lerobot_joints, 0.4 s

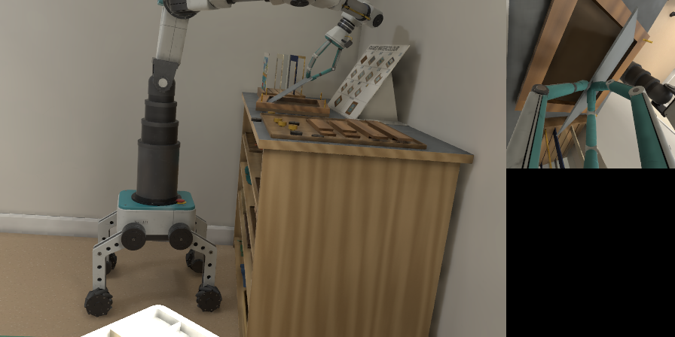R joints 107 36 -110 69 -54 101 49, 534 -152 929, -48 16 -86, -82 26 51, 1, tips 0 -9 201, 4 4 199, -4 4 199. Torso joints 272. Base. Camera -105 -1951 1016, 24 94 -23, 97 -22 8
{"j1.pos": 106.5, "j2.pos": 35.9, "j3.pos": -109.6, "j4.pos": 69.3, "j5.pos": -54.4, "j6.pos": 100.5, "j7.pos": 48.8, "grip.pos": 0, "thumb_x.pos": 0.0, "thumb_y.pos": -9.0, "thumb_z.pos": 200.5, "index_x.pos": 4.2, "index_y.pos": 3.8, "index_z.pos": 198.8, "middle_x.pos": -3.9, "middle_y.pos": 3.8, "middle_z.pos": 198.9, "t1.pos": 271.9, "forward.pos": 0.0, "left.pos": 0.0, "turn_left.pos": 0.0}

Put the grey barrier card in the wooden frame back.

{"j1.pos": 106.2, "j2.pos": 35.7, "j3.pos": -109.8, "j4.pos": 69.1, "j5.pos": -54.9, "j6.pos": 100.0, "j7.pos": 48.6, "grip.pos": 6, "thumb_x.pos": 0.0, "thumb_y.pos": 8.8, "thumb_z.pos": 193.9, "index_x.pos": -10.9, "index_y.pos": -7.0, "index_z.pos": 191.3, "middle_x.pos": 12.3, "middle_y.pos": -7.6, "middle_z.pos": 191.4, "t1.pos": 271.8, "forward.pos": 0.0, "left.pos": -0.1, "turn_left.pos": 0.0}
